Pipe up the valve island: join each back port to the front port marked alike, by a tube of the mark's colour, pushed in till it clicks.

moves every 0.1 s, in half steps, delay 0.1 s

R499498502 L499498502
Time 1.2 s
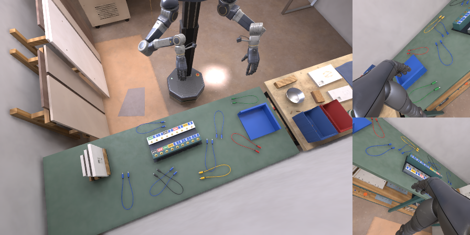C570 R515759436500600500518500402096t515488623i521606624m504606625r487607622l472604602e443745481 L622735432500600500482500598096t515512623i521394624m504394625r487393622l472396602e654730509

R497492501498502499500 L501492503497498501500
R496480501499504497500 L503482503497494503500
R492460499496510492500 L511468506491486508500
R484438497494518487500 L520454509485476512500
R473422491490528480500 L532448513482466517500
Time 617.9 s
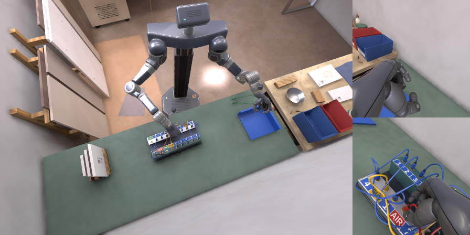C570 R504800333515598515569501428011t515529625i516565625m506544574r490540566l479539560e423758399 L637744348483564425402500522014t517474607i518432608m507456574r490460566l478461560e633773438

R498498502495500505500
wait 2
Rl499500500
hold
Rt500505500i500497501
R498498500t500506500
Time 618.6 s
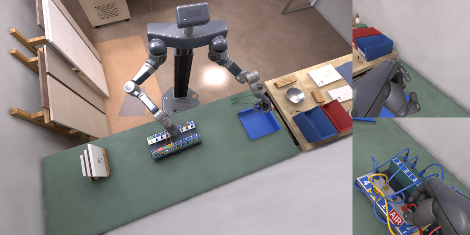C570 R504800333513598513569501428011t515529625i516565625m506544574r490540566l478539560e422757399 L637744348483564425402500522014t517474607i518432608m507456574r490460566l478461560e633773438

Rt500506500i500495500l501500500
R498498500t500505500i500493500
Rt500502499i500496499
Rt500507498i501492498m500500499r500500499l500500499
Rt501508498i502491497m500500497r500500497l500500498
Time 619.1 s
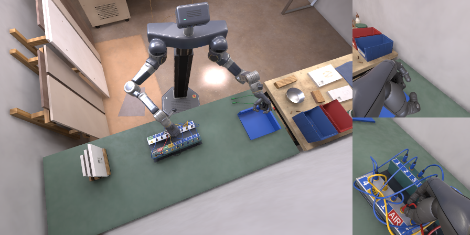C570 R504800333513598513569501428000t515536624i516558626m506544574r490540566l479539560e422757399 L637744348483564425402500522014t517474607i518432608m507456574r490460566l478461560e633773438

Rt501508498l500500497
Rt501508497i502491497m500500497r500500497
Rt501509497i501490497m500500497r500500497l501501497
R498500502t501510497i501489496m500500497
Rt501511497i502488496m500500497r499500497l501501498
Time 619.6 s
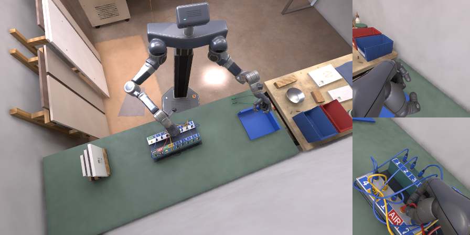C570 R504800333513598513569501428000t515538624i516556625m507544569r491540561l479540555e422757399 L637744348483564425402500522014t517474607i518432608m507456574r490460566l478461560e633773438

Rt501512496m500500497r499500497l500500498
hold
Rt501512496i501487495m500500497r500501497l500500498
hold
hold
R497504503498500502500m500501498r500501499l500501499
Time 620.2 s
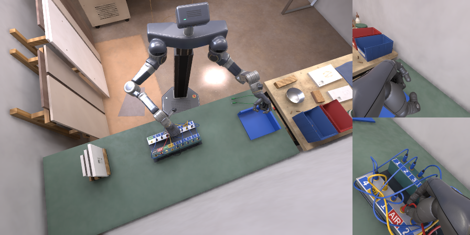C570 R504799333513598513569501428000t515539624i516556625m507544565r490541557l479540552e422757399 L637744348483564425402500522014t517474607i518432608m507456574r490460566l478461560e633773438

R497508503
R497514503498500502500
R497520503r500501499l500501499
R495526503
R493530503e500504502
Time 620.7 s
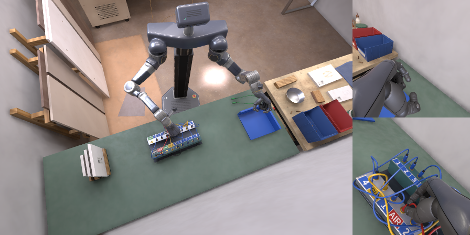C570 R504800333512599510569499427000t515538624i516556625m507545563r490542556l478541551e422758399 L637743348483564425402500522014t517474607i518432608m507456574r490460566l478461560e633773438

R493530503t500507498i501492498
Rt500506498i501493498m500499502r500500502l501500502
R496528501
Rm500499503r500499503l501499503
hold
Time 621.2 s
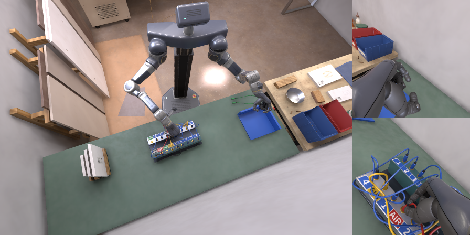C570 R504800333513599509569498427000t516538624i516556625m507545564r490542557l479541552e422757399 L637743349483564425402500522014t517474607i518432608m507456574r490460566l478461560e633773438

hold
R494534501
R494540501
R493544503
R493540503m500500501r500500501l500500501
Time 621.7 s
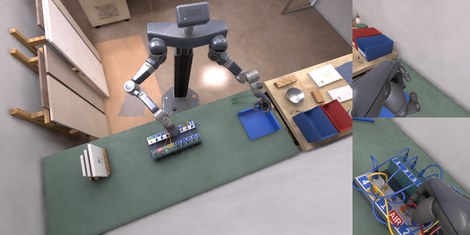C570 R504801333513599509569498427000t515538624i516556625m507544566r490541559l479541554e422758399 L637743349483564425402500522014t517474607i518432608m507456574r490460566l478461560e633773438

R493530503
R495520503
R497508503
R497498503
R497498503
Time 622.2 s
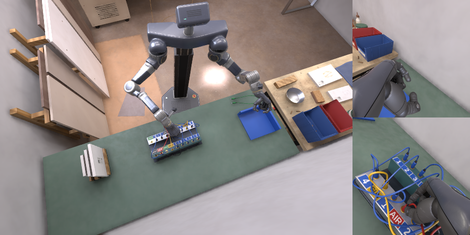C570 R504801333512599510569499428000t515538624i516556625m507544567r490541560l478540555e422758399 L637744348483564425402500522014t517474607i518432608m507456574r490460566l478461560e633773437

hold
Rt501508498i502490497r499500499l500500499
Rt501509497i502489496m500500499
R498500502t501510497r500500498 L499498504
Rt501504498i501494497m500500501r500500501l501500500 L508496510
Rt500495500i499503499m500501503r500500503l500500503 L520494519
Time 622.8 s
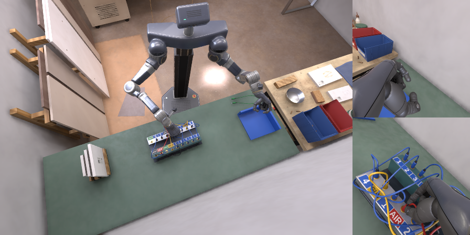C570 R504801333512599511569500428000t515539624i516557626m507544566r490541559l478540554e422757399 L638743348483565425402500522014t517474607i518432608m507456574r490460566l478461560e633773438

Rt500489500i499510500m499499507r500500504 L542494534
Rt500488500i499511500l500500503 L561496549e510508545
Rt500491501r500500502l500500503 L578504563502498500500e510512558
Ri500503500m500500502r500500502l501500503 L589514569502494502500e503516558
R495494497r500500502l501499503 L587522567505484503500e500514547
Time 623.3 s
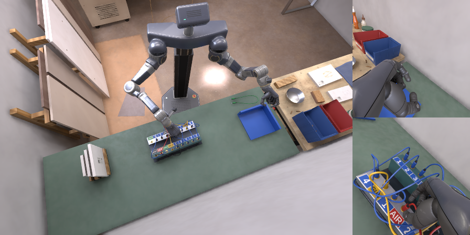C570 R504801334511599511569500428014t515526624i515568625m506543574r490541564l478540558e422758399 L657744362484565426402499519014t517474607i518432608m507456574r490460566l478461560e635776450

R491486494l501499503 L578526563509472506500e501506533
R488470491r500499501l501499503 L569528557513460507500e504498519
R484454488r500499501l500499501 L564532551514452509500e506492510
R484434490498502498500l500500499 L561534547516448510500
R485418493499508496500e491454494 L557538546516446510500
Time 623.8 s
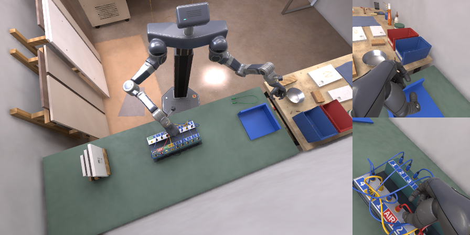C570 R501790331512599510568499427015t515526625i516568625m506543574r490540566l479539561e421753398 L678753378506573432402491481014t517474607i518432608m507456574r490460566l478461560e636775455

R482410498499518494500 L554542543516446510500
R477408501498526489500 L552548540518446510500
R465416502496538483500 L551552538518446510500
R454424504495546478500e458476540 L548558533516448510500e504486480
R446432504495548476500e457478546 L540564530516448510500e503488476
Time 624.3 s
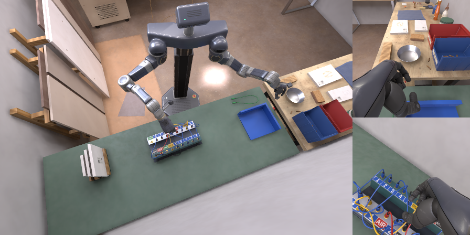C570 R494766330527596501543489410015t515526625i516568625m506543574r490540566l479539560e413743404 L694768389528584454426488434014t517474607i518432608m507456574r490460566l478461560e637772451

R438440504495550476500 L537568527518446510500e501488467
R431448505497552477500 L530574521518446510500e497488458
R427452504497550477500 L525576516516448510500e494484452
R423460503495550478500 L519574508514454509500e493482449
R421464505495552478500 L511564505513460507500
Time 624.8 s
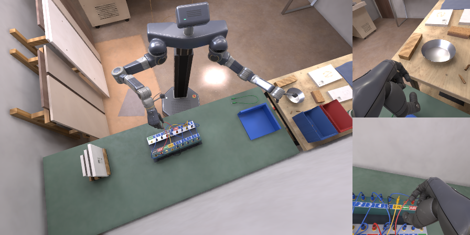C570 R478752331542589482498481402015t515526625i516568625m506543574r490540566l479539560e404741416 L703787396535592482464495407014t517474607i518432608m507456574r490460566l478461560e637769442

R419468504497552477500 L505546503509470504500
R419472504497550477500 L500528502505482503500
R417478506495550476500e488506534 L497512503
R417482506495550476500e488504534
R417486506495550478500e492506527
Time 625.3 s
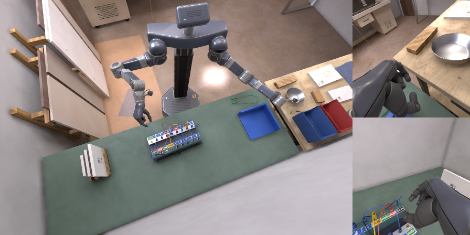C570 R456744331545578457448483416015t515526625i516568625m506543574r490540566l479539560e398743428 L704796396534594494482500402014t517474607i518432608m507456574r490460566l478461560e635765432

R415488503495552478500e493504521
R415494503495552476500 L498500500
R415498503497548479500
R420506502498542483500e497508512
R430510501497532485500e500508508
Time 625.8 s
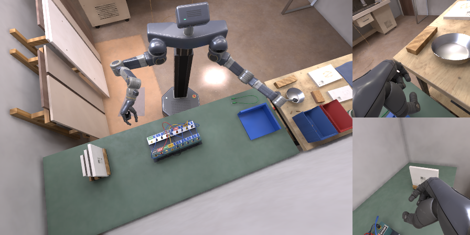C570 R432741331534567434413495450015t515526625i516568625m506543574r490540566l479539560e397745434 L704796396534594494482500402014t517474607i518432608m507456574r490460566l478461560e635765432

R449512501498520491500e500510508
R467512501499510496500e501508506
R485508501500504498500
hold
hold
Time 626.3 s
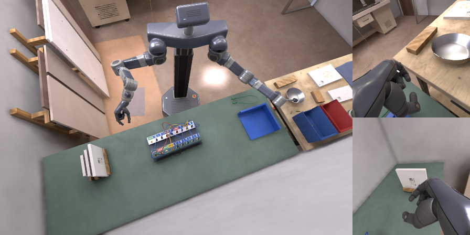C570 R422744331529564429407500463015t515526625i516568625m506543574r490540566l479539560e396748437 L704796396534594494482500402014t517474607i518432608m507456574r490460566l478461560e635765432

hold
R498500502
B500498501
B502492503
B505482507
B507472511
B509463514
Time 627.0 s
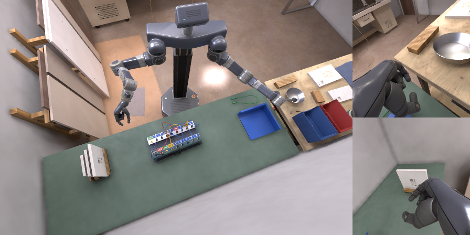C570 R422743329529564429408499462015t515526625i516568625m506543574r490540566l479539560e393748434 L702796398533594494483500401014t517474607i518432608m507456574r490460566l478461560e632765432

B511456517
B513449520
B515444522
B516440523
B517437525
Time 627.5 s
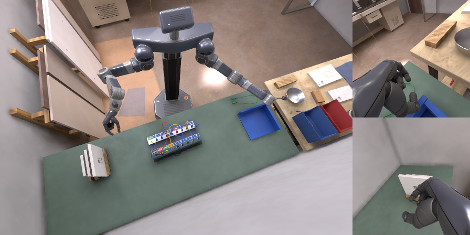C570 R405743311535565432411500455015t515526625i516568625m506543574r490540566l479539560e366748413 L679796401534594497491500400014t517474607i518432608m507456574r490460566l478461560e604765431

B517436526
B518436526
B517437525
B516439524
B515442522
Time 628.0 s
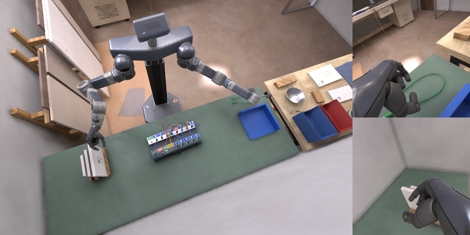C570 R387744287541565436416500446015t515526625i516568625m506543574r490540566l479539560e339748385 L651796404534594500501500400014t517474607i518432608m507456574r490460566l478461560e575765427

B514447519
B512452518
B510457519
B507466516
B504478508
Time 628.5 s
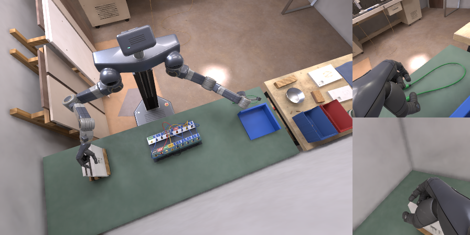C570 R381745266545566440420500440015t515526625i516568625m506543574r490540566l479539560e323749370 L636799401532595504508502400014t517474607i518432608m507456574r490460566l478461560e556767426

L486486518 B502488503
R512498504 L507496495
hold
hold
hold
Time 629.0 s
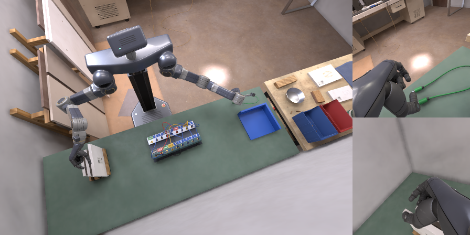C570 R375743266546565439421499439015t515526625i516568625m506543574r490540566l479539560e318749366 L628797405533594503509500400014t517474607i518432608m507456574r490460566l478461560e550768426

hold
hold
L495486488
L498488490497504496500
L499490497
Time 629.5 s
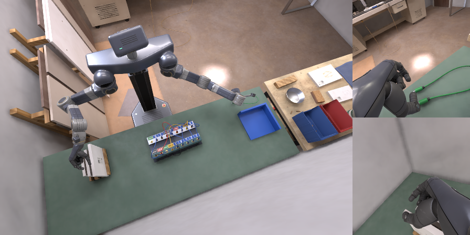C570 R373744265546564439421500439015t515526625i516568625m506543574r490540566l479539560e318749367 L627796405533594504510501401014t517474607i518432608m507456574r490460566l478461560e550768426

hold
R494500506 L493496501
L493502496
R497504501500500500500 L496512491
R496504500 L499528486498504495500
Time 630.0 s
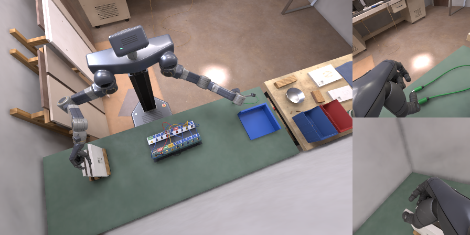C570 R374743266546564439421500439015t515526625i516568625m506543574r490540566l479539560e318749366 L627798405533594504510500401014t517474607i518432608m507456574r490460566l478461560e550769426

L501542485
L499546488
L498540490496504495500
L497524489
L496508491
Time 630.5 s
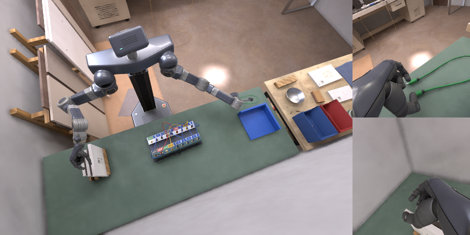C570 R374743266546565439421499439015t515526625i516568625m506543574r490540566l479539560e318749366 L628810403534594503510500400014t517474607i518432608m507456574r490460566l478461560e548772424

L496494491
hold
hold
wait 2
L498482490
L498482490497504494500
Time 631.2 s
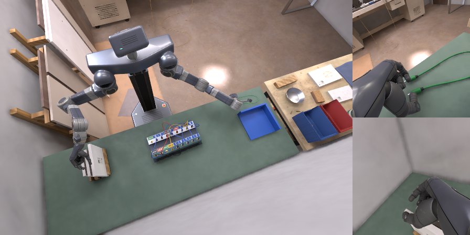C570 R374743266546565439421499439015t515526625i516568625m506543574r490540566l479539560e318749366 L628813403533594503510500400014t517474607i518432608m507456574r490460566l478461560e547773423

hold
L497482489
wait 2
L496482486497500494500
L495482484497494494500
L493480478495486493500
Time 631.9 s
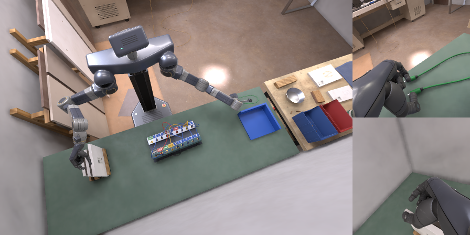C570 R374743266546564439421499439015t515526625i516568625m506543574r490540566l479539560e318749366 L629813403534594504512500401014t517474607i518432608m507456574r490460566l478461560e548773422

L494478474494480490500
L492474473492480489500
L491472475492490489500
hold
L497464476492508489500
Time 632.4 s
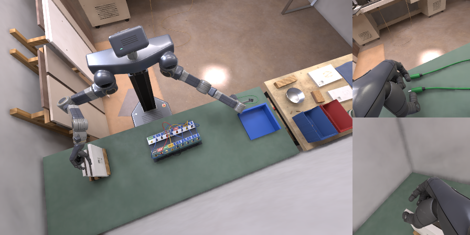C570 R374743266546565439421499439015t515526625i516568625m506543574r490540566l479539560e318749366 L627815402532594512533500406014t517474607i518432608m507456574r490460566l478461560e549766414

L499464477
hold
Lt500498500i500502500
L503490477493518487500t500495500i500505500
L511522476493532487500
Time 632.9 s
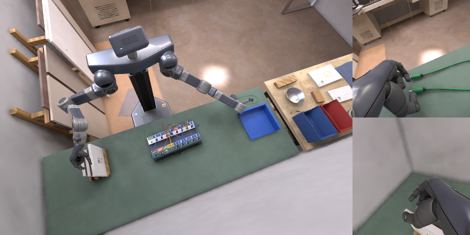C570 R374743266546564439421499439015t515526625i516568625m506543574r490540566l479539560e318749366 L627817402532594511531500405012t517472607i517434608m507456574r490460566l478461560e549767415

L508520481495538488500i500505500
L501498489496538491500i501505500
L498484490495528493500t500499500i500505500
Lt500498500i501505500
Lt500497500i501505500
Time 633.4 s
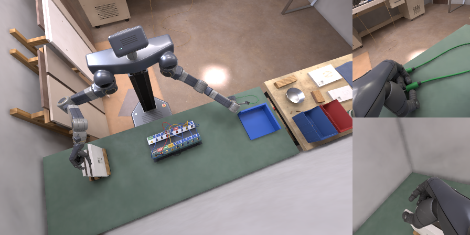C570 R374743266546564439421499439015t515526625i516568625m506543574r490540566l479539560e318749366 L629823403535594503510499400005t518469606i518441608m507456574r490460566l478461560e546776421

L497482485497506494500t500496500i501505500
Lt500497498i500503498l501500499
Lt500491495i501508494m500500497r500500498l501499498
Lt502485491i503514490r500500497l501500497
Lt501488494i502512493m500500497l501500497
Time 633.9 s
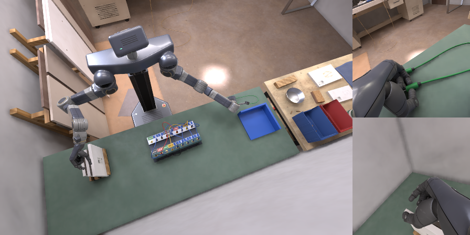C570 R374743266546565439421499439015t515526625i516568625m506543574r490540566l479539560e318749366 L629823402535594503509500400001t518466605i519444607m507456573r490460565l479461558e545776422

Lt501493497i502507497m500500497r500500497l501500497
Lt500496498i500505497m500500497r500500497
Lt501494497i498507496m500500497l500500498
Lt501492496i499509495m500500497r500500497l500500498
Lt501494497i501508496m500500497l500500498
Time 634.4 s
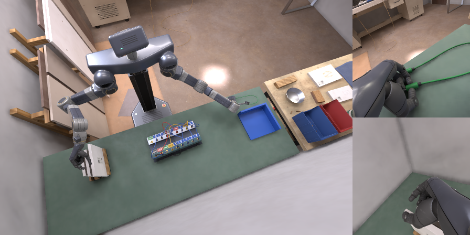C570 R374743266546564439421499439015t515526625i516568625m506543574r490540566l479539560e318749366 L629823402535594503509500400001t518465605i520443607m507456568r490460561l479461555e545776422

Lt501492496i501509495m500500497r500499497l500499498
L499476486t501490494i502511494m500500497l500499498
L498466487t501488494i502512493
L495446488t501491495i502510495m500499498r500499498l500499499
L494420490497506494500t501495498i501506498l500499499
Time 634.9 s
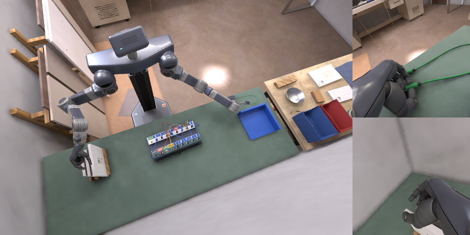C570 R374743266546565439421499439015t515526625i516568625m506543574r490540566l479539560e318749366 L628819403535594503509500400000t518465606i520444607m507456563r490459557l479460552e546776423

L492398494499510493500e524456481
L491380495501514489500r499498499l500499499e524456493
L489372494500520487500t501494497i501507496
L486370492500526487500t501492495i502509494
L484370491501528485500t501490494i502510493
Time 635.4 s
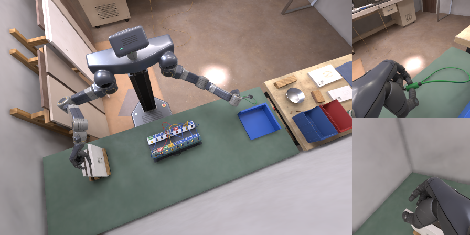C570 R374743266546564439421499439015t515526625i516568625m506543574r490540566l479539560e318749366 L627792402542591499497500400001t518466606i519443608m507455563r490457556l478458550e548773428

L484376491501530485500t501489494i502512493e522456496
L481378490501532485500t501487493i501513492e522452496
L477378488502532483500t502486492i502514491e522452493
L472380485502532483500e522450489
L469382481502534483500t502491495i501510494e520450484
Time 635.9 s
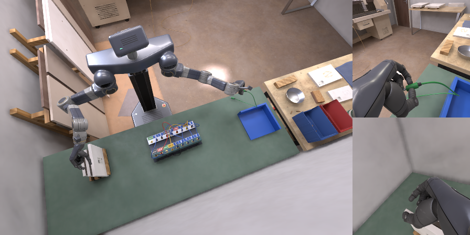C570 R374743266546564439421499439015t515526625i516568625m506543574r490540566l479539560e318749366 L622754397554583485465505406001t518465606i519444607m507455563r490457556l478458550e554762436

L467382478502536483500t501495497i500506497m500499499e518448483
L462384473502536483500e518444480
L458386468503538481500
L455390465503538481500i501506497
L451394460503540481500e510448469
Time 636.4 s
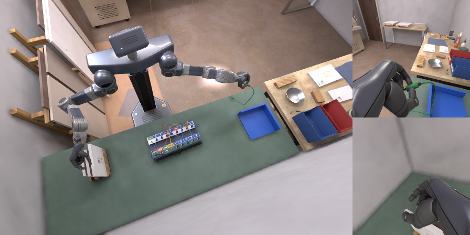C570 R374743266546564439421499439015t515526625i516568625m506543574r490540566l479539560e318749366 L614725388558575469439516422001t519466606i519443607m507454562r490457556l478458550e557751437

L444396456504540480500e508452472
L441400453503540477500e505460469
L437408448503542477500m500501501e503464465
L433414443504542475500t501493496i502508495
L427418441504542475500t501491495i502510494
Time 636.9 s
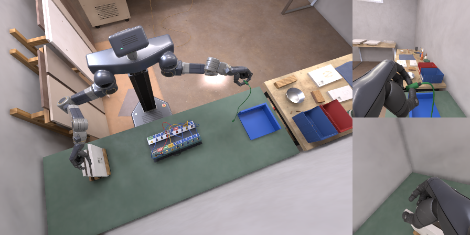C570 R374743266546565439421499439015t515526625i516568625m506543574r490540566l479539560e318749366 L598697374557565450419534452001t518466606i519443607m507455562r490457556l478458550e559737433

L425424437504542475500t501490494i502511493
L422432433503542472500t501488493i502512492e497486462
L420438430503542470500t501486492i503514491e497492464
L418444429504544468500e496500461
L414450427504544468500t501484492i502516491e496508457
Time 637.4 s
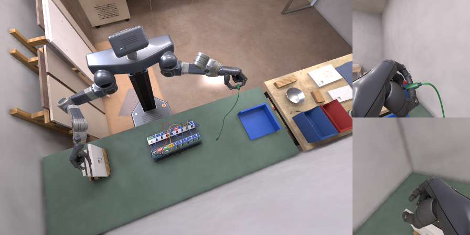C570 R374743266546565439421499439015t515526625i516568625m506543574r490540566l479539560e318749366 L578677353549554431419558488001t518465606i520443607m507455563r490457556l478458550e558728425

L413456426502542467500t502484492e496514457
L412462423501542464500e494520456
L411468420500542462500e493524458
L411472420498542461500e493530458
L410476422497542460500e491530457
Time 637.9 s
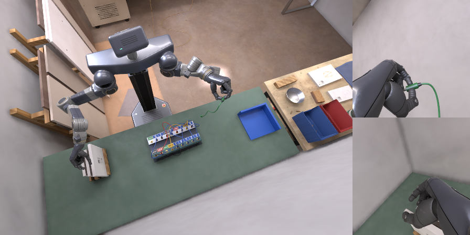C570 R374743266546565439421499439015t515526625i516568625m506543574r490540566l479539560e318749366 L554666330534542416445582518001t518465606i519444608m507455563r490457556l478458550e557726416

L412482423497540460500e490528456
L411488420497534464500e486522449
L413490421495528470500e484518446
L421494428496522478500e478510443
L432496441497514485500
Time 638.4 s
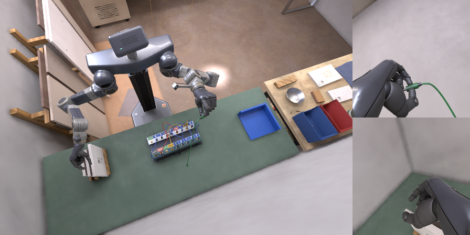C570 R374743266546565439420499439015t515526625i516568625m506543574r490540566l479539560e318749366 L530662307517531406483594528001t518466606i519444608m507455563r490457556l478458550e554726406

L451498460498508492500
L470498479t502486493i503513492
L487498495t501491496i502509495m500499499
Lt501493497i501507496
L496498507500500500500
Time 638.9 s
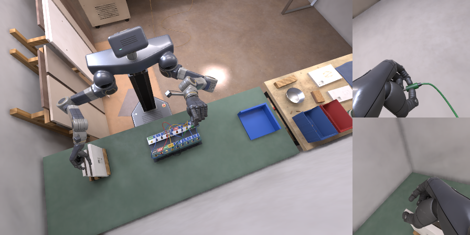C570 R374743266546565439421499439015t515526625i516568625m506543574r490540566l479539560e318749366 L521662298514529405490596528001t518466606i519444608m507455562r490457556l478458550e549725397

hold
Lm500501501
hold
hold
hold
